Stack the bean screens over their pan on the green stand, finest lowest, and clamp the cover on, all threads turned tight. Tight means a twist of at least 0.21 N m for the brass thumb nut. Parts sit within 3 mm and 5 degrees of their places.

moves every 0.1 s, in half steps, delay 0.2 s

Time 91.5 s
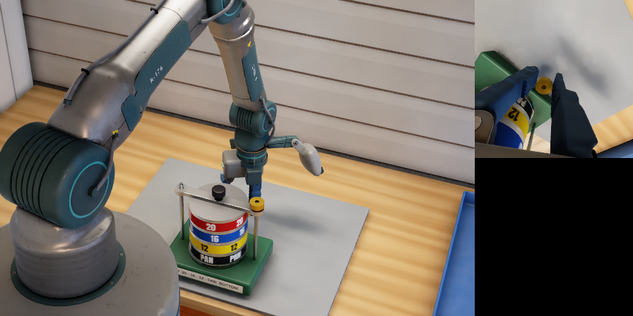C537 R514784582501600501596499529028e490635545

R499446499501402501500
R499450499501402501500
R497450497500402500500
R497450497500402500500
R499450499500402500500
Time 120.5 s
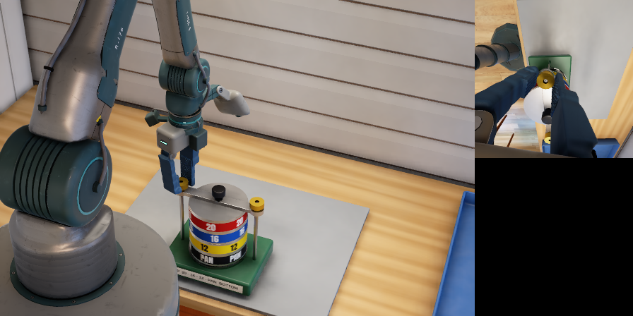C537 R481756564500600501571500571028e468602532

R499498487497586500500
R499498490497560500510
R497498494497532500509
hold
R497498497
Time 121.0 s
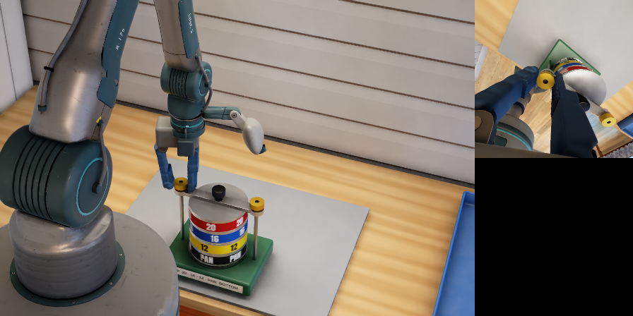C537 R482756561500600501600500491029e469602531

hold
hold
R499498499500496500500
R501498499500488500500
R501498501501468499500
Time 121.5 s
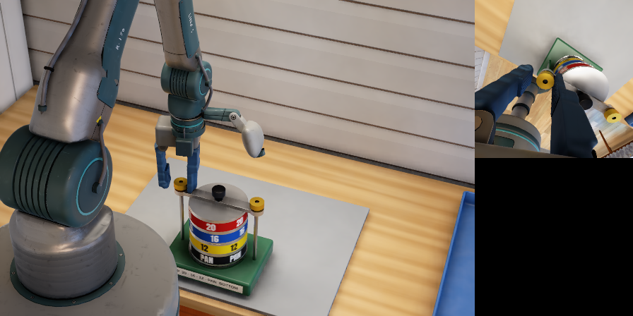C537 R482756561500600500600500490037e469602531

R500498506503444500500
R495498510501418501500
R492496512500400500500
R490496512500394500500
R487498509500392500500
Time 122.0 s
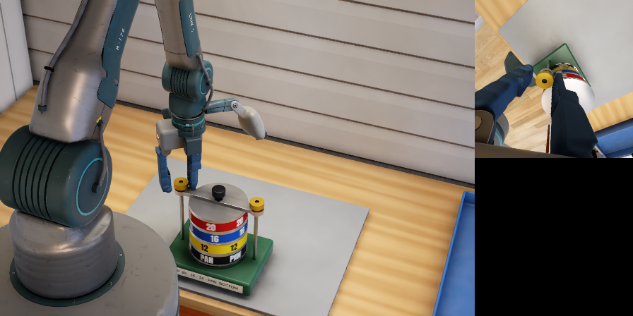C537 R482756563500600500587500549037e468602532

R486498505501392501500
R484498504501392501500
R484498501501392501500
R483498497501392501500
R483496494501392501500
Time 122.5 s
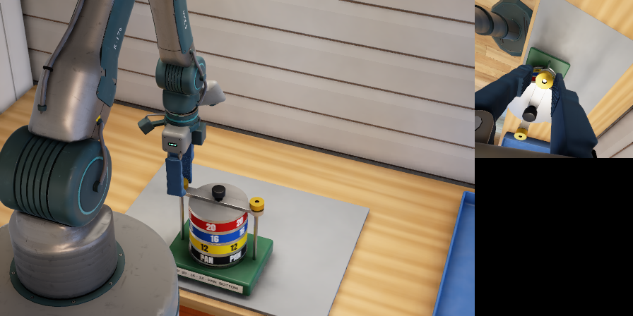C537 R479756566500600500514500599037e466603533

R485496492501390501500
R486498491500390500500
R489498488500392500500
R491498484500392500500
R495498483501392501500
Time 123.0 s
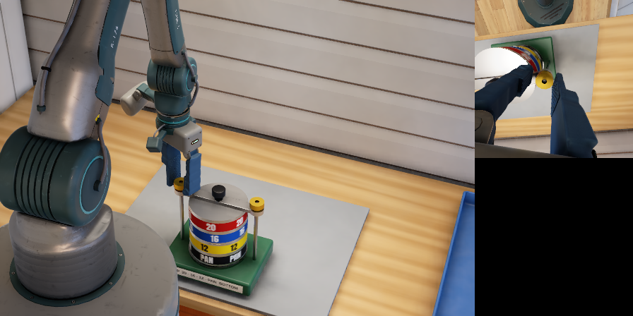C537 R475756564500600500416500554037e464602533

R498498483500392503500
R501498483499392501500
R502498485500392500500
R505498485500394500500
R506498489500410500500
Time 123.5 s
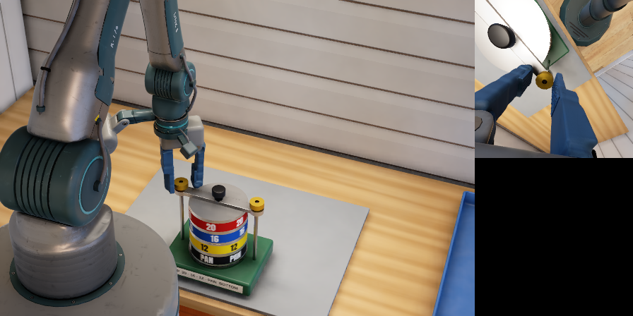C537 R474756560500600501410500456037e464601531

R507498493500432500485
R504498496500462500500
hold
hold
R497498497499504499500
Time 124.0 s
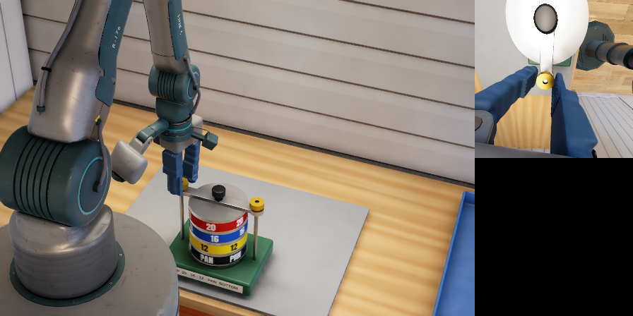C537 R476756558500600500444500417028e466601531

R496498498499520499500
R493498501500540500500
R493498504500568500500
R491498508500590500500
R493498510500600500500
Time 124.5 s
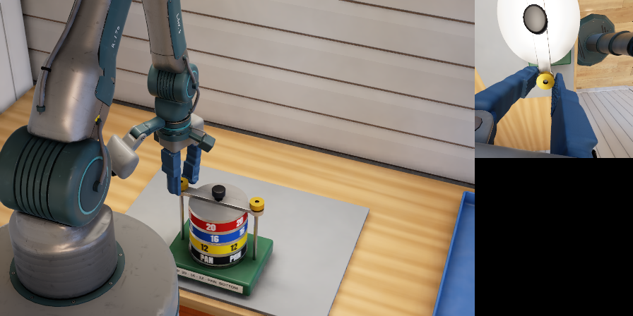C537 R475756559500600500422500438028e465601531

R495498510501600499500
R497498511501600499500
R500498511501602499500
R501498510501602499500
R505498509501602499500
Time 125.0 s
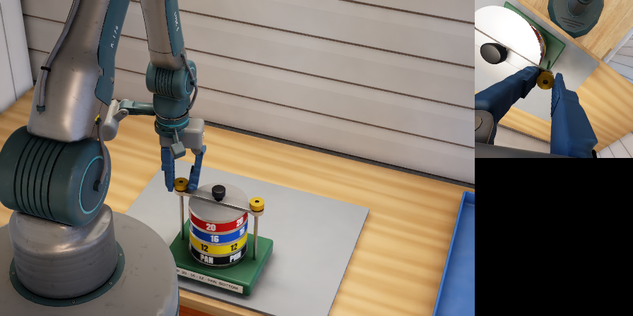C537 R475756562500600500404500528028e464602532

R507498507500602497500
R508498506500600497500
R510498505500600497500
R510498502499600499500
R510498499499592499500
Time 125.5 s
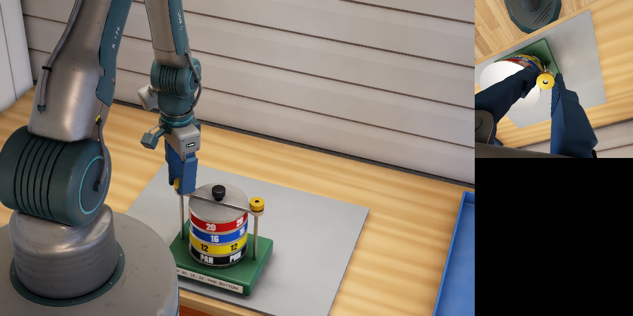C537 R477756565499600500459499591028e465602533

R509498498499582499500
R507498496499570499500
R506498495497558497500
R506498495497554497500
R505498493499554499500
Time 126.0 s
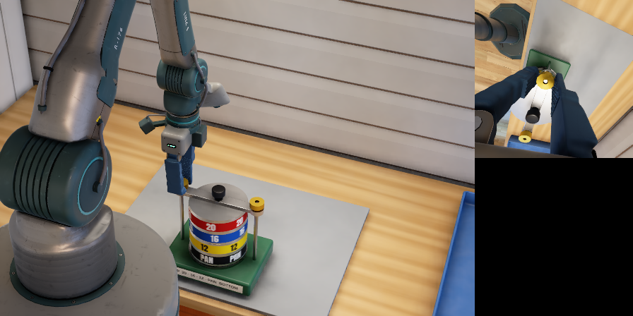C537 R479756565500600501539500592028e467603532

R505498493500554500500
R503498492500554500500
R503498492499554499500
R503498492499554499500
R502498493500548500500
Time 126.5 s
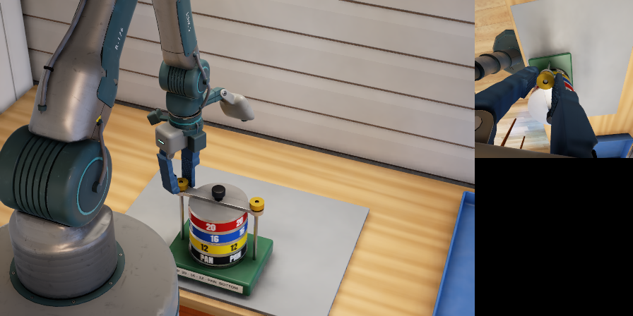C537 R481756564500600501576500565028e468602532

R500498492500540500500
R499498493499524501500
R499498496
hold
R497498497500502500500
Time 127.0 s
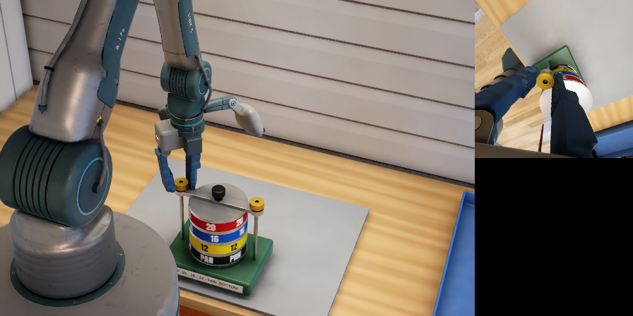C537 R481756563500600500593500537029e468602532

hold
hold
R497498497500502500510
R497498497500502500508
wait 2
R497494497
R499482499
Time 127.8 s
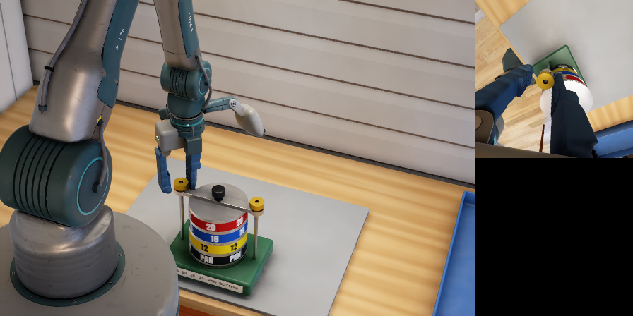C537 R482756563500600501593500537037e468602532

R501468499500498500500
R504454496500486500500
R509450492500472500500
R519456491500448500500
R529466487500424500500
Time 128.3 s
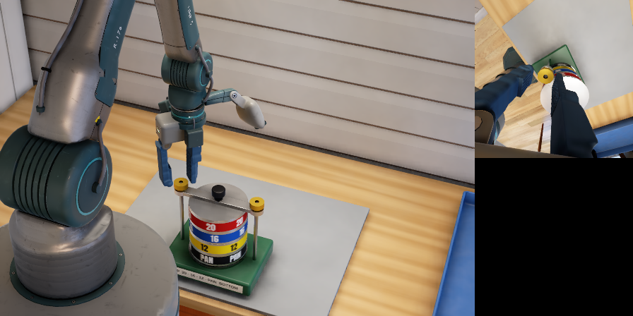C537 R482749562500600500590500543037e467596525

R538478482500410500500
R542490478500402500500
R545496475500398500500
R546500476500396500500
R545504478500396500500
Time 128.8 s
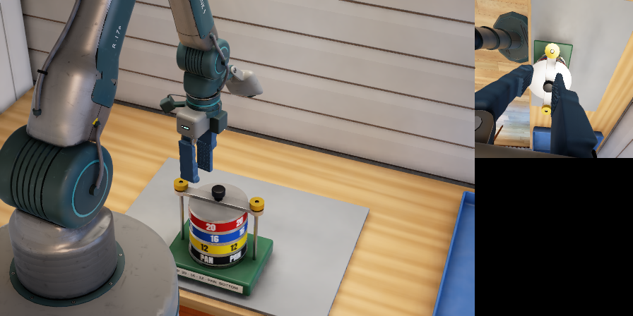C537 R492743558500600500534500594037e472594519

R545508478501396501500
R543510476501396501500
R543510476500400500500
R542514478501414499500
R540516479501434499500
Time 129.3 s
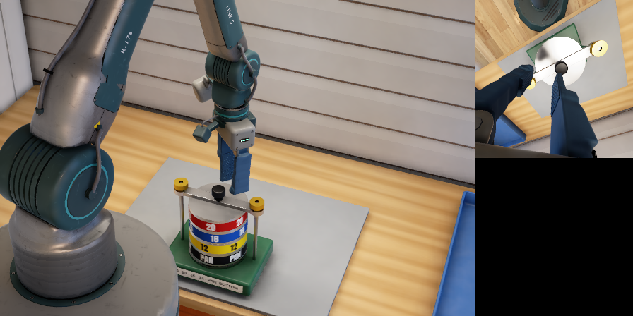C537 R504745553499600500449499586037e478596518

R527516486500462500500
R512510492499486499500
R502504496
hold
hold
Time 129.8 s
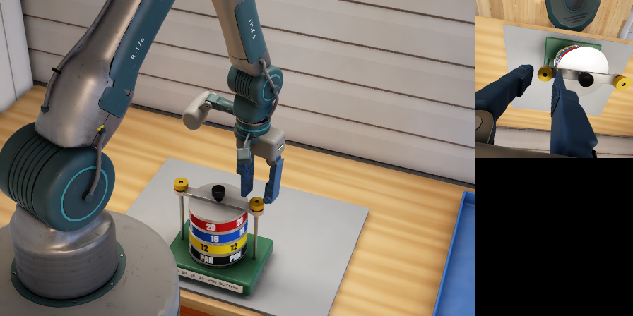C537 R513749549500600500413500550037e485599517

hold
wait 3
R499506499
R500516497500502500500
R500522497
R499522499
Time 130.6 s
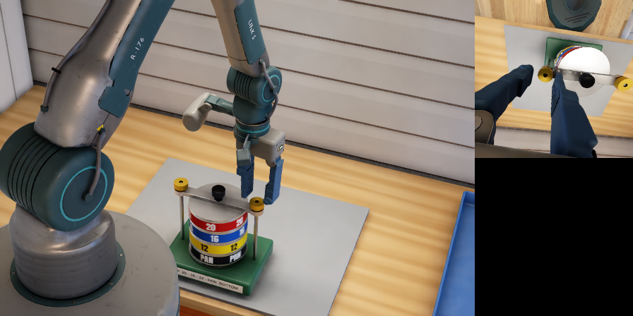C537 R513750549500600500413500550037e486600518

R499518499
R500510497500500500486
hold
hold
R497498497
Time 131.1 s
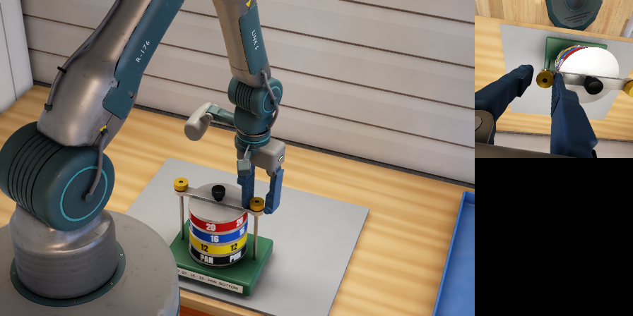C537 R513756549500600499414500551030e489604521

R499498499501504499500
R500498500501520499494
R501498501500540500500
R504498504500566500500
R507498505500588500500
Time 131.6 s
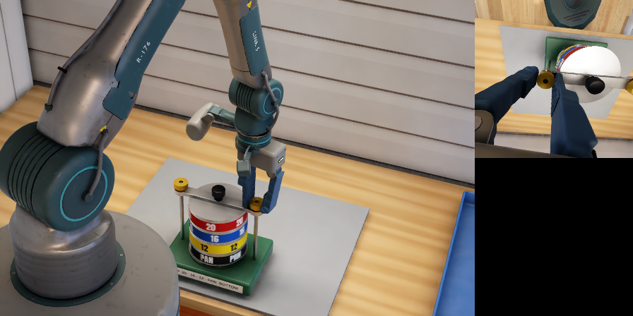C537 R514756549500600500417500556028e489604521

R508498503500598497500
R510498502500600497500
R510498499499602499500
R510498499499600499500
R509498498499590499500
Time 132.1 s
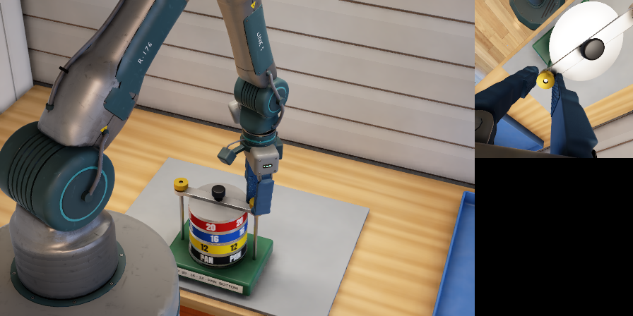C537 R516756550499600500491500600028e490605520

R507498496499580499500
R506498495499568499500
R503498494499560499500
R503498494499556499500
R503498494499554499500
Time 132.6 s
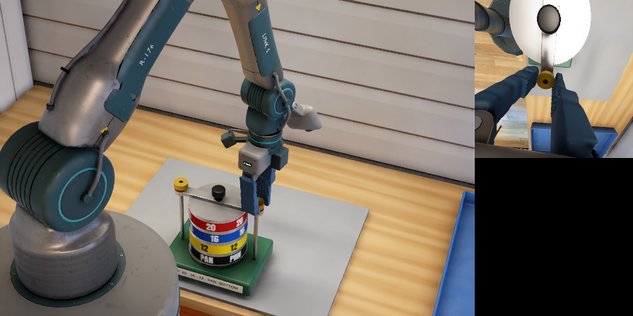C537 R519756549499600501562500579028e492605520

R502498493499554499500
R502498493499556499500
R502498493500556500500
R500498492500554500500
R500498492500548500500
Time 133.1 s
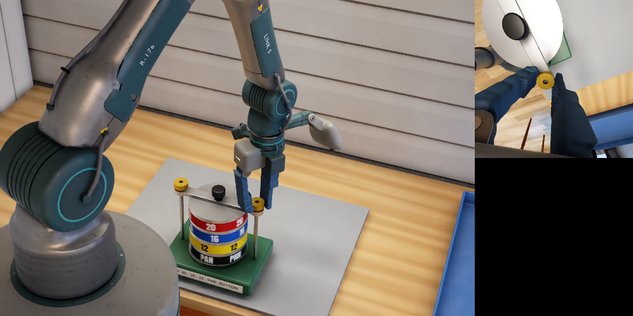C537 R520756548500600500592500539029e492605519

R499498493500540500500
R499498496500524500500
hold
hold
R499498499500500500510
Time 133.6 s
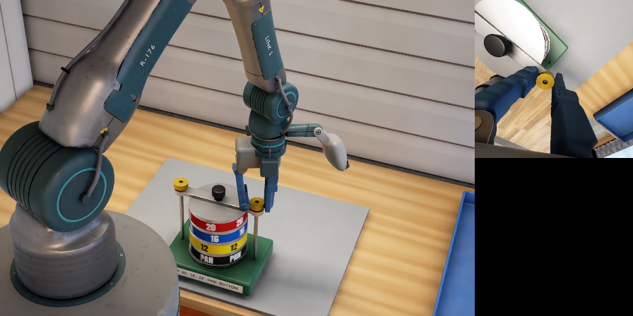C537 R520756547500600501600500506028e492605518

R499498499499500501509
hold
hold
R497494497
R499484496
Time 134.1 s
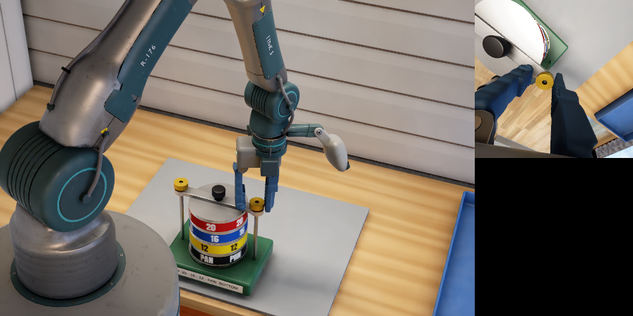C537 R520756547499600500600501505037e493605519

R500472497501500499540
R501448499501500499540
R504426496500500500540
R514414492500500500540
R527412488500500500539
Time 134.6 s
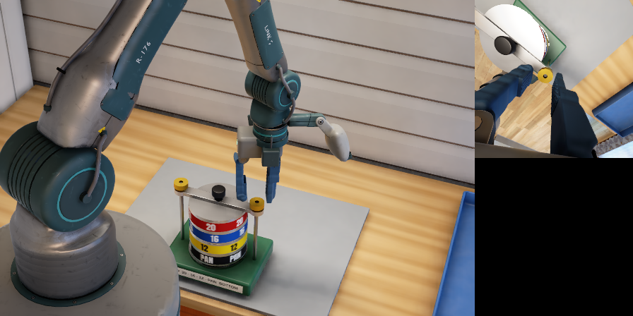C537 R521748547500600501600500505042e490601516

R540422485
R545436483
R536456486
R523474492
R509488495
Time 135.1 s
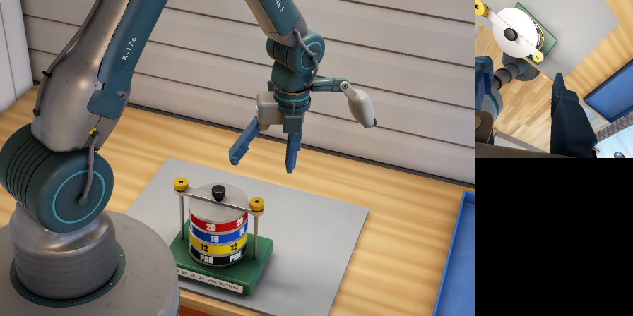C537 R531727543500600501600500505090e484590503

hold
hold
hold
hold
hold
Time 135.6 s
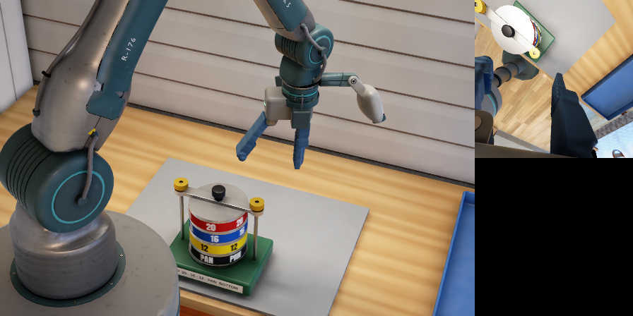C537 R532726543500600501600500506090e484590502

hold
hold
hold
hold
hold
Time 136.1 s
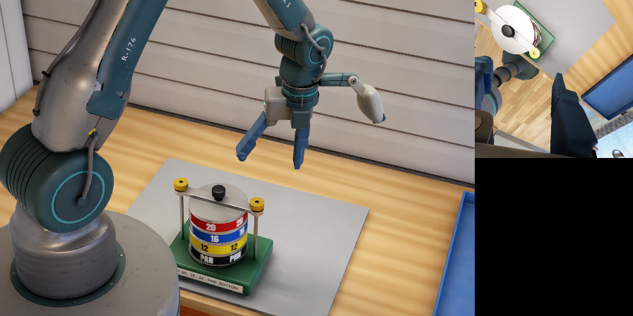C537 R532726543500600500600500506090e484590502

done
